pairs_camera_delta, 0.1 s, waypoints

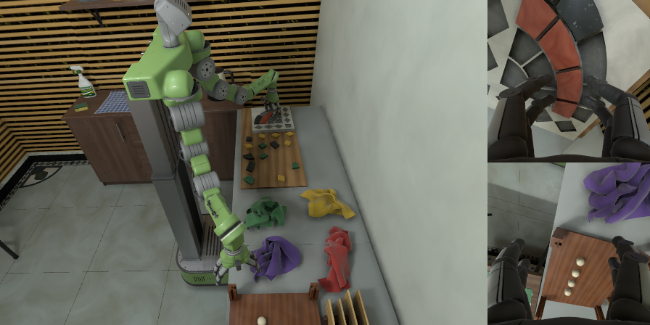R -22 377 997, 7 74 67, 96 -24 17, 126, tips 18 -74 147, 18 74 147, -18 74 147, -18 -74 147. L 191 -345 1946, 6 74 67, -51 -55 65, 48, tips 18 32 147, 18 -32 147, -18 -32 147, -18 31 147. Base. Camera 1129, -6 -73 -68

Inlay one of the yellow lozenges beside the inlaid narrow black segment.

R: position x=+0 y=+0 z=+0 rotation rx=+0.0 ry=-0.6 rz=-0.6 index index_x=+0 index_y=+0 index_z=+0 middle middle_x=+0 middle_y=+0 middle_z=+0 ring ring_x=+0 ring_y=+0 ring_z=+0 | L: position x=-1 y=-2 z=-20 rotation rx=-0.2 ry=+0.4 rz=+0.0 grip=-5 thumb thumb_x=+0 thumb_y=-4 thumb_z=+0 index index_x=+0 index_y=+3 index_z=+0 middle middle_x=+0 middle_y=+3 middle_z=+0 ring ring_x=+0 ring_y=-3 ring_z=+0 | base forward=+0 left=+0 turn_left=+0.0
